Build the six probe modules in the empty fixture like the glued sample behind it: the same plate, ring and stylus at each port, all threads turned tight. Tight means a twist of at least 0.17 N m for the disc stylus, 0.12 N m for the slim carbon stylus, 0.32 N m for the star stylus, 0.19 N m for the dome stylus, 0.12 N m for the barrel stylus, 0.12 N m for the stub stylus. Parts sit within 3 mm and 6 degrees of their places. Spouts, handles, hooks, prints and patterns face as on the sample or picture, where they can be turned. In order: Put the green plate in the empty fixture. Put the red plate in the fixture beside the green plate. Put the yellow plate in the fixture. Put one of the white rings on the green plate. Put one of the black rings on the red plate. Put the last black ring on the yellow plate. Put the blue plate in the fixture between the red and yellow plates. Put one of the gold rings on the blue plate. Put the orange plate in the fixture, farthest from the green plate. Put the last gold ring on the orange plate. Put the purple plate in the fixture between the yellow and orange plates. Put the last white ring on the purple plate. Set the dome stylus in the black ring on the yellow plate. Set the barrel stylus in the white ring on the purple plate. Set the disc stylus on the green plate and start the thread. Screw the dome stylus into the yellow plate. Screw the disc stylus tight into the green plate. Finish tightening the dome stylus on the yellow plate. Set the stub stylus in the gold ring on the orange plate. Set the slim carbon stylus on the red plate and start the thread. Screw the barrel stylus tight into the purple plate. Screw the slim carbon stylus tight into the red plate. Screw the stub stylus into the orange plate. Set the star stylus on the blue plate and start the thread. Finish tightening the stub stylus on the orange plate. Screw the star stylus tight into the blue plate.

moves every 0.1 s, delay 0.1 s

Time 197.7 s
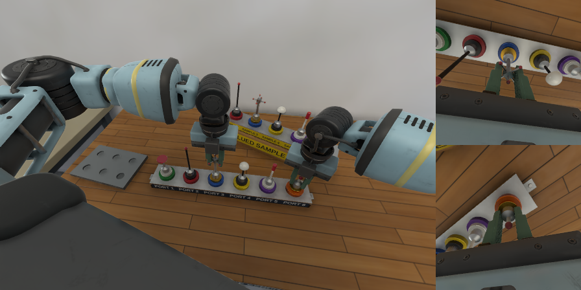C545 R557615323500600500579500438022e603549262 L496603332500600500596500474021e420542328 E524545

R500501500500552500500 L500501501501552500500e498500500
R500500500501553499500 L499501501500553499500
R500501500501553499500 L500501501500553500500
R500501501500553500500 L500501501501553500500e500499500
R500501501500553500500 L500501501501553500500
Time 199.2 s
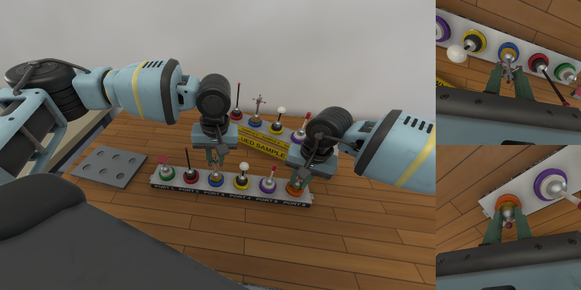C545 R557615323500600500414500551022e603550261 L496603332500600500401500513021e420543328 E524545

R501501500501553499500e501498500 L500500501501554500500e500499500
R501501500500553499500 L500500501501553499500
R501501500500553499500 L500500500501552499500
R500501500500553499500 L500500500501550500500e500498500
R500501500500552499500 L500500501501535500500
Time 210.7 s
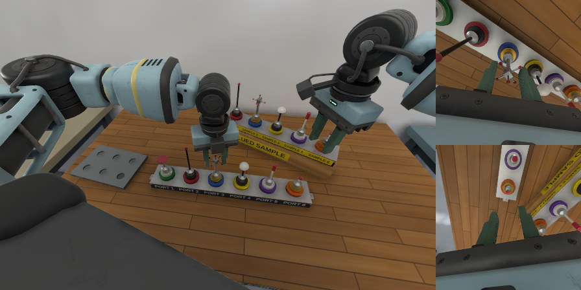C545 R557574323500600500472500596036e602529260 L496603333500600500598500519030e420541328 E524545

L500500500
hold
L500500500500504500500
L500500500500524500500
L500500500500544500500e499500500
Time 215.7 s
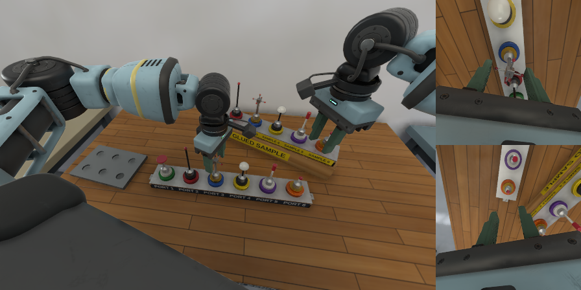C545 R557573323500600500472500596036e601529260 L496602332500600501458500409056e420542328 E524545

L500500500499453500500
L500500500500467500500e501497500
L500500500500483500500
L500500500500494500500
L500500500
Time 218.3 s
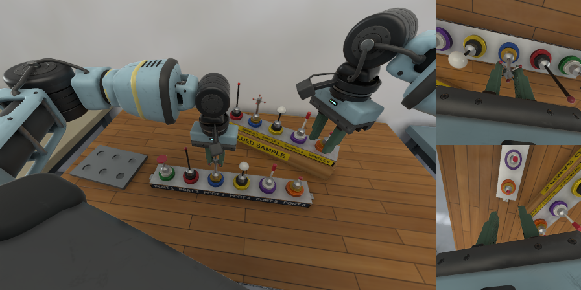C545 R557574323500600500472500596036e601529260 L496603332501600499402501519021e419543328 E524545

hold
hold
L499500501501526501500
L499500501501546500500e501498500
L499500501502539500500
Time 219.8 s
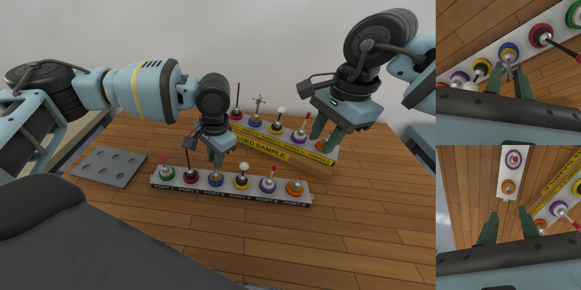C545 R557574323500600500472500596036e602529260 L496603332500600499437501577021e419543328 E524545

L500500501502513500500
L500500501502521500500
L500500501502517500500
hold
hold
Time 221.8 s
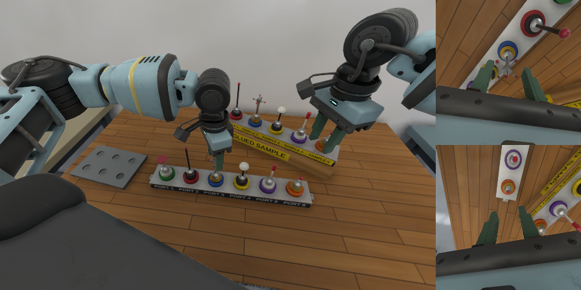C545 R557573323500600500472500596036e602529260 L496599332500600500466500594050e419542328 E524545

L500455500e501477498
L500452500e502474497
L500459499
L500471500
L499486500
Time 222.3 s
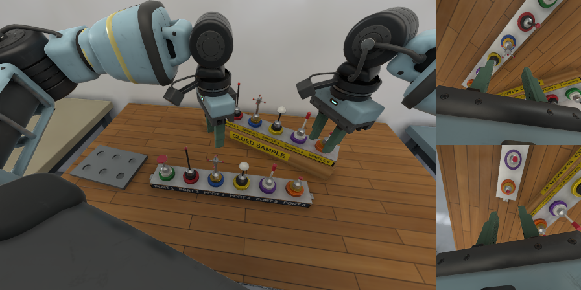C545 R557573323500600500472500596036e602529260 L496576332500600500466500594050e420531327 E524545

L500494500
hold
hold
L500500500500478500500
L500500500500456501500
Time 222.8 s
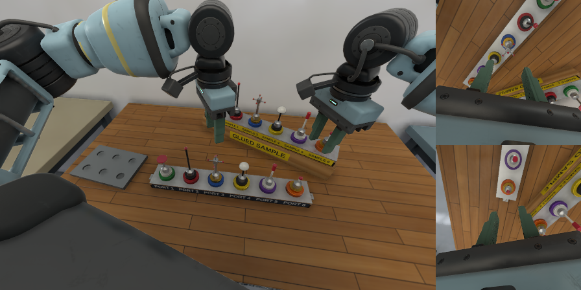C545 R557574323500600500472500596036e602529260 L496573332500600500461500592050e420529326 E524545

L500500500500448501500e499492498
L500500500500448500500
L500500500500448500500
L500502500499448500500e500495499
L500500500500447500500
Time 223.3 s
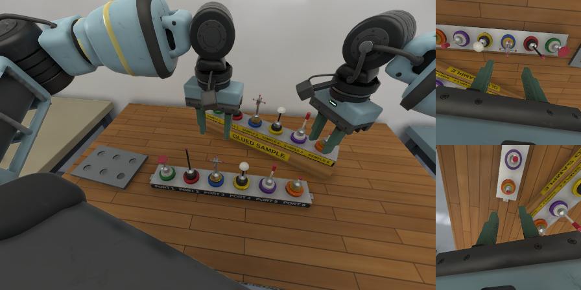C545 R557574323500600500472500596036e602529260 L496574332500600500402500519050e420527326 E524545

L500499500500447500500
L500498500500447500500e499490497
L500501500499447501500
L500500500499448500500
L500501500500448500500e500494499
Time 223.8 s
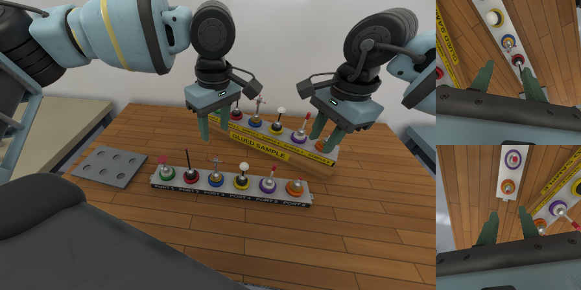C545 R557574323500600500472500596036e602529260 L496574333500600500431500428050e420523325 E524545

L500499500500448501500
L500500500500447501500e500492497
L500500500500447500500
L500500500500447500500e499492497
L500500500500447500500
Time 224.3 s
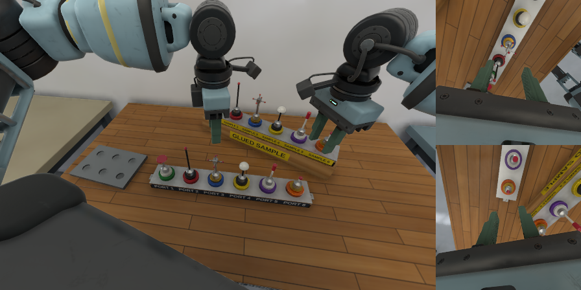C545 R557573323500600500472500596036e601529260 L496573332500600500523500403050e420519323 E524545

R500500500500499500506 L501500500500450500500e502491497
R498502500500493500500 L501502500505466499500
R495503501500486500500 L503505500510482499500
R491504501499483500500 L505509499512489499500
R487506502499483500500 L508512497513490498500
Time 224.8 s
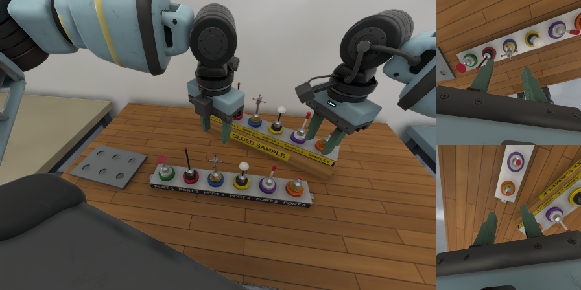C545 R555574323500600500459500591042e601529261 L497575332500599510578507437050e420515322 E524545

R483509503500483500500 L511516495513490498500
R480510503501482500500 L513520493513490498500
R477511503500482500500 L514523491513490497500
R475512503500483500500 L514523491513491497500
R474513504500483500500 L515523491513491496500e533499501
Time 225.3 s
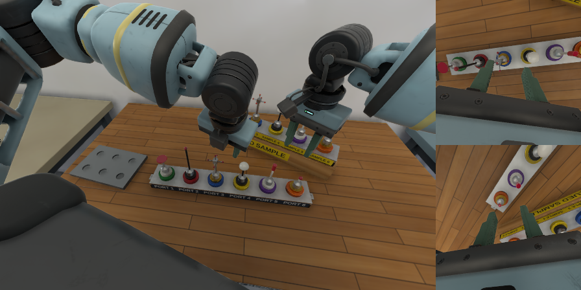C545 R544579324500600500431500572042e595532265 L504585329500594535588517456050e429513323 E524545

R475513504500483500500 L515523491513491496500
R474513504500482500500 L516523491513491495500
R474512504500483501500 L515522490512491494500
R474512504500483501500 L514523491513491494500
R474512504500483500500 L513524492513492494500
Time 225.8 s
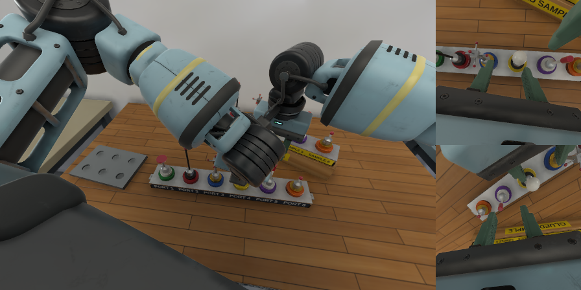C545 R530586326500600500411500546042e585536271 L512597323500582557596517476050e449515323 E524545

R476512503500483500500 L510525495513492494500
R478511503500482500500 L506524498513492494500
R482509503500483500500 L503520499513493493500
R486507502500483500500 L502516500513494492500e523518495
R490505501500483500500 L501510501513494492500e522515493
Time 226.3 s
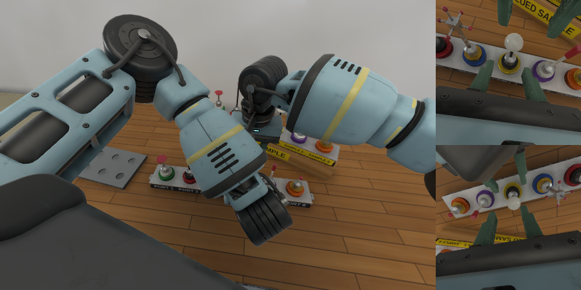C545 R518592328500600499401500514042e575539275 L516610321500565576599508493050e469527321 E524545

R493503501500484500500 L501505502512494492500e517513494
R498502500500490500500 L500503501507497495500
hold
R500501500
hold
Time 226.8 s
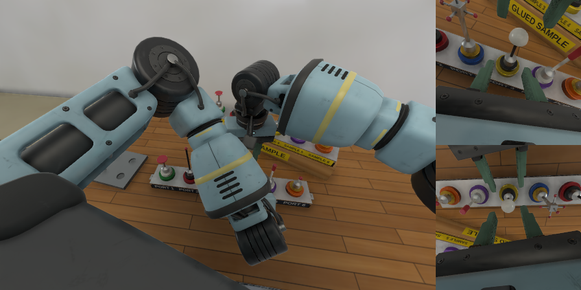C545 R516594329500600500400500495042e572541276 L517613322500554584600500500050e476533319 E524545

L500500501500499500500
R500505499 L500504505500496501500
R500511499 L501507510499494501500
R500518499 L502510516499493500500
R500522500 L502511518500492500500
R500519500 L500509514500492500500
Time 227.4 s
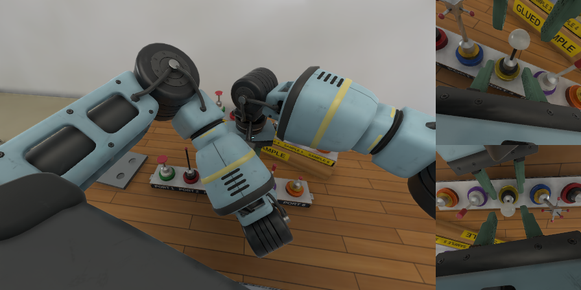C545 R516598328500600500400500495042e573543276 L517615327493555583600500508050e476536320 E524545

R500512500 L499506509500493500500
R499506500 L498503504500496500500
R500502500 L499501501
hold
R500499500500500501460 L500500500500500500460
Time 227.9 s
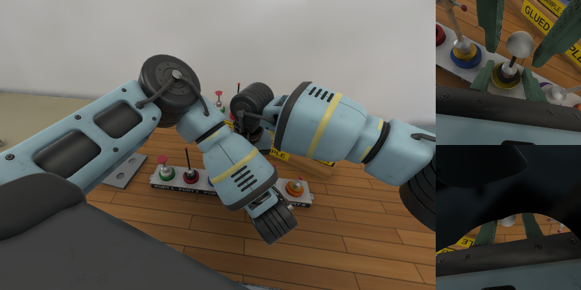C545 R516605328500600500400500495042e572546276 L517618331485555582598500518050e476540320 E524545

R500500500500500501460 L500500500500500500460
R500500500500500500464 L500500500500500500460
L500500500500500500490
R500500500500501500500 L500500500500501500490e502496499
R500500500500508500500 L501500501500508500490
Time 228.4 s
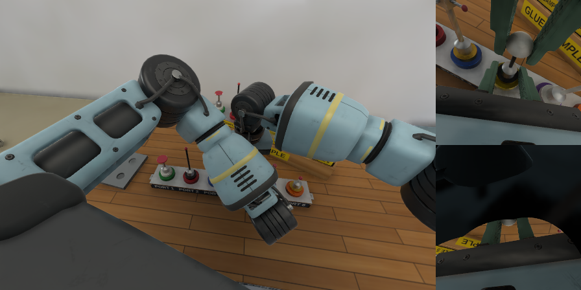C545 R516604328500600500400500495025e573546276 L517618331485555582598500518035e476540320 E524545

R500500500500515500500 L501500501500516500500
R500500500500519500500 L501500501500519500500e481497509
R500500500500522500500 L502500501500523500500e472504513
R500500500500525499500 L502500500500526500500e465506515
R499500500500525499500 L502500499500527500500e460506515
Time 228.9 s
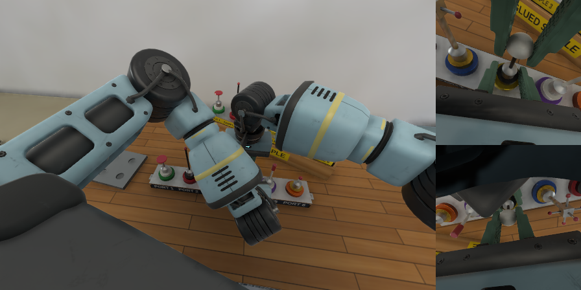C545 R516604328499600500401499516026e573546276 L517618331502555584600500498036e470539323 E524545

R499500500500525500500 L502500498500526500500e459507513
R499500500501525500500 L502500497500526500500e457507511
R499500500501524500500 L501500497499526500500e453507509
R499500500500523500500 L500500497499523500500e455506507
R499500500500517500500 L499500497500516500500
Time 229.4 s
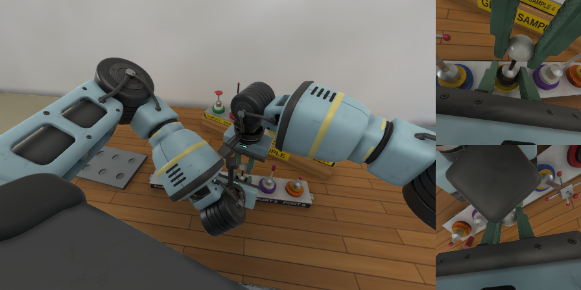C545 R516604328500600500414500551026e573546276 L518618332534554577591500460036e450544329 E524545

hold
L499500497
hold
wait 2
R499500500500504500519 L498500497500507501517
hold
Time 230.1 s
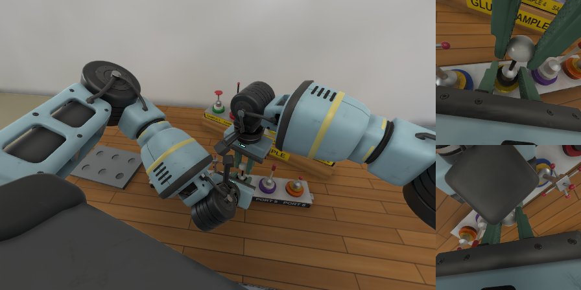C545 R516604328500600500420500560025e573546276 L518618331540554574588500452035e444545329 E524545

R499500500500504500500
hold
R500496500 L500499498e495502500
R500489500 L498496495e492505500
R501476499 L494491490e489508500
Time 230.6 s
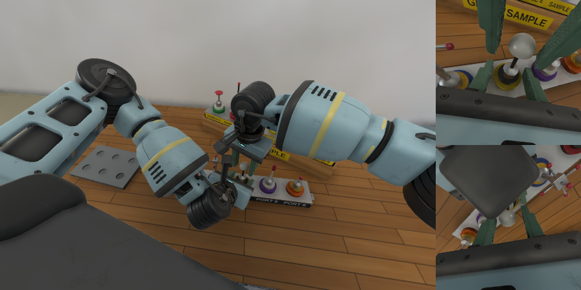C545 R516603328500600500422500563044e573546276 L518618330544555571585500448052e442545330 E524545

R503463498 L490487484
R510456494500500500526 L485483479497500501500
R521456488 L481477479493500504500
R529461483 L479473484489500508500e478469498
R531466481 L478471493487500509500e470461494
